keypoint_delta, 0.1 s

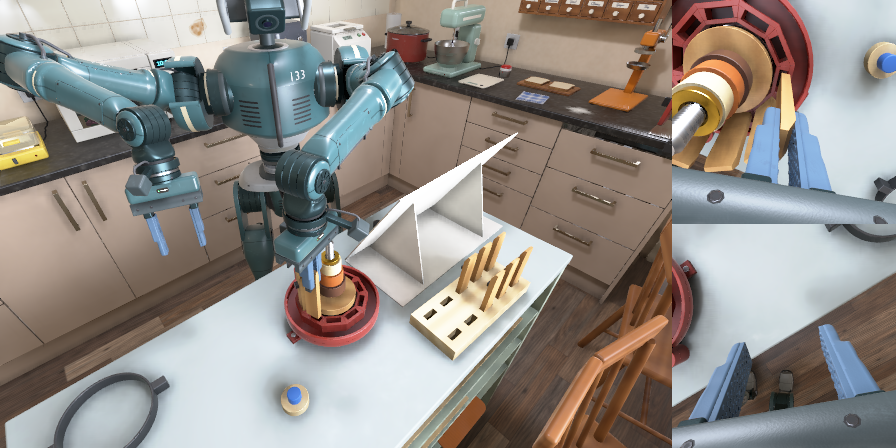R -289 414 468, 11 95 -29, -94 0 -35, 55. L -53 452 412, -1 100 -1, -53 -1 -85, 9. Base. Camera 617, -1 63 78, 100 2 0

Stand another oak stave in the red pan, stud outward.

R500500500 L500507501507501508497501493 B500500500
